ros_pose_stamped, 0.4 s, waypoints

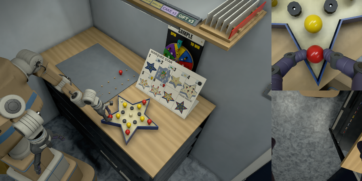R 347 -22 363, 0 0 -100, 0 100 0, 126, tips 0 -74 146, 0 74 147. L 362 382 63, 33 22 -92, 54 -84 0, 20, tips 0 16 143, 0 -20 145. Base. Camera 777 -189 1158, -25 58 -77, 91 41 1
right_pose: {position: {x: 0.3471, y: -0.0219, z: 0.3627}, orientation: {x: 0.000, y: -1.000, z: 0.001, w: 0.001}}
right_gripper: {position: 0.1261}
right_thumb: {thumb_x: 0.0000, thumb_y: -0.0744, thumb_z: 0.1461}
right_index: {index_x: 0.0000, index_y: 0.0736, index_z: 0.1467}
left_pose: {position: {x: 0.3620, y: 0.3820, z: 0.0626}, orientation: {x: -0.939, y: -0.277, z: -0.194, w: 0.058}}
left_gripper: {position: 0.0198}
left_thumb: {thumb_x: 0.0000, thumb_y: 0.0159, thumb_z: 0.1434}
left_index: {index_x: 0.0000, index_y: -0.0205, index_z: 0.1448}
base: {forward: 0.0000, left: 0.0000, turn_left: 0.000}

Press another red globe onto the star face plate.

right_pose: {position: {x: 0.3469, y: -0.0202, z: 0.3634}, orientation: {x: 0.000, y: -1.000, z: 0.000, w: 0.000}}
left_pose: {position: {x: 0.3601, y: 0.3826, z: 0.0664}, orientation: {x: -0.940, y: -0.277, z: -0.191, w: 0.056}}
left_gripper: {position: 0.0053}
left_thumb: {thumb_x: 0.0000, thumb_y: -0.0221, thumb_z: 0.1169}
left_index: {index_x: 0.0000, index_y: 0.0357, index_z: 0.1004}
base: {forward: 0.0001, left: 0.0001, turn_left: 0.000}
